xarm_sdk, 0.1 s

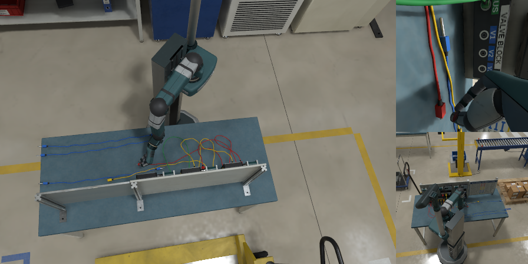R 60 -536 925, -49 -53 -69, 71 -70 3, 0, tips 15 38 124, 16 55 125, 6 43 74. Base. Camera 479 -889 2802, -11 37 -92, 84 54 11
arm.set_servo_cartesian([60.2, -535.6, 924.7, 177.4, 46.1, 43.3])
arm.set_gripper_position(0)
arm.move_thumb(15.5, 38.2, 124.1)
arm.move_index(16.2, 55.4, 125.0)
arm.move_middle(6.4, 43.3, 73.8)
base.move(0.0, 0.0, 0.0)

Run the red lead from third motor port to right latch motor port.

arm.set_servo_cartesian([61.2, -535.8, 911.4, 176.8, 46.1, 42.4])
arm.set_gripper_position(56)
arm.move_thumb(15.5, 30.2, 124.1)
arm.move_index(15.2, 63.3, 125.0)
arm.move_middle(6.4, 43.3, 74.0)
